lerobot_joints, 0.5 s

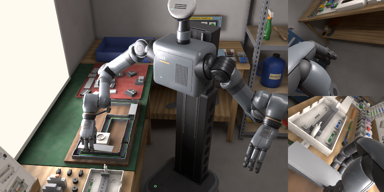R joints 19 52 -34 116 43 -60 18, 555 -176 882, 1 0 -100, 85 52 0, 35, tips 17 16 123, 25 68 125, 6 67 124, -14 43 57. L joints -25 29 55 140 65 -99 -9, 298 504 1024, 0 0 -100, -100 0 0, 96, tips 17 13 122, 29 -106 123, 6 -107 125, -18 -107 121. Torso joints 674. Base. Camera 1175 721 1839, -63 -56 -54, -64 76 -4
{"right_j1.pos": 18.6, "right_j2.pos": 52.0, "right_j3.pos": -33.8, "right_j4.pos": 116.4, "right_j5.pos": 42.8, "right_j6.pos": -60.1, "right_j7.pos": 17.9, "right_grip.pos": 36, "right_thumb_x.pos": 17.4, "right_thumb_y.pos": 16.0, "right_thumb_z.pos": 123.4, "right_index_x.pos": 25.4, "right_index_y.pos": 67.7, "right_index_z.pos": 124.6, "right_middle_x.pos": 5.6, "right_middle_y.pos": 67.0, "right_middle_z.pos": 124.2, "right_ring_x.pos": -13.6, "right_ring_y.pos": 42.8, "right_ring_z.pos": 56.6, "left_j1.pos": -24.8, "left_j2.pos": 29.0, "left_j3.pos": 55.4, "left_j4.pos": 140.2, "left_j5.pos": 64.8, "left_j6.pos": -98.6, "left_j7.pos": -9.5, "left_grip.pos": 100, "left_thumb_x.pos": 16.9, "left_thumb_y.pos": 12.7, "left_thumb_z.pos": 122.0, "left_index_x.pos": 29.1, "left_index_y.pos": -106.0, "left_index_z.pos": 123.5, "left_middle_x.pos": 5.6, "left_middle_y.pos": -106.9, "left_middle_z.pos": 124.6, "left_ring_x.pos": -18.0, "left_ring_y.pos": -107.0, "left_ring_z.pos": 121.0, "t1.pos": 673.8, "forward.pos": 0.0, "left.pos": 0.0, "turn_left.pos": 0.0}

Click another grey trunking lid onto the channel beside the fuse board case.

{"right_j1.pos": 19.3, "right_j2.pos": 51.1, "right_j3.pos": -34.5, "right_j4.pos": 115.8, "right_j5.pos": 42.6, "right_j6.pos": -60.1, "right_j7.pos": 17.5, "right_grip.pos": 21, "right_thumb_x.pos": 19.4, "right_thumb_y.pos": 51.0, "right_thumb_z.pos": 113.4, "right_index_x.pos": 24.4, "right_index_y.pos": 50.3, "right_index_z.pos": 119.3, "right_middle_x.pos": 5.6, "right_middle_y.pos": 51.1, "right_middle_z.pos": 117.9, "right_ring_x.pos": -13.5, "right_ring_y.pos": 42.9, "right_ring_z.pos": 56.6, "left_j1.pos": -24.8, "left_j2.pos": 29.0, "left_j3.pos": 55.4, "left_j4.pos": 140.1, "left_j5.pos": 64.8, "left_j6.pos": -98.6, "left_j7.pos": -9.5, "left_grip.pos": 100, "left_thumb_x.pos": 16.8, "left_thumb_y.pos": 12.7, "left_thumb_z.pos": 122.0, "left_index_x.pos": 29.1, "left_index_y.pos": -106.0, "left_index_z.pos": 123.5, "left_middle_x.pos": 5.6, "left_middle_y.pos": -106.9, "left_middle_z.pos": 124.6, "left_ring_x.pos": -18.0, "left_ring_y.pos": -107.0, "left_ring_z.pos": 121.0, "t1.pos": 673.8, "forward.pos": 0.2, "left.pos": 0.0, "turn_left.pos": 0.0}
